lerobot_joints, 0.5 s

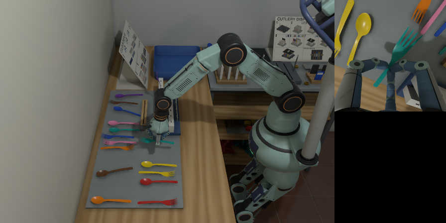R joints -6 39 92 2 37 94, 561 62 912, 10 4 -99, 0 -100 -4, 6, tips 0 -14 132, 7 6 129, -7 6 130. Torso joints 303. Base. Camera 530 1086 1973, -1 -76 -65, -100 0 2
{"j1.pos": -5.5, "j2.pos": 39.1, "j3.pos": 92.2, "j4.pos": 1.6, "j5.pos": 37.1, "j6.pos": 94.1, "grip.pos": 4, "thumb_x.pos": 0.0, "thumb_y.pos": -14.0, "thumb_z.pos": 132.4, "index_x.pos": 6.8, "index_y.pos": 5.9, "index_z.pos": 129.5, "middle_x.pos": -7.3, "middle_y.pos": 6.0, "middle_z.pos": 130.0, "t1.pos": 302.9, "forward.pos": 0.0, "left.pos": 0.0, "turn_left.pos": 0.0}

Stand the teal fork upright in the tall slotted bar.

{"j1.pos": -1.3, "j2.pos": 30.7, "j3.pos": 108.0, "j4.pos": -5.9, "j5.pos": -4.6, "j6.pos": 82.3, "grip.pos": 0, "thumb_x.pos": 0.0, "thumb_y.pos": -8.6, "thumb_z.pos": 128.7, "index_x.pos": 4.4, "index_y.pos": 2.9, "index_z.pos": 127.4, "middle_x.pos": -5.2, "middle_y.pos": 2.5, "middle_z.pos": 127.1, "t1.pos": 302.8, "forward.pos": 0.1, "left.pos": 0.2, "turn_left.pos": 0.0}
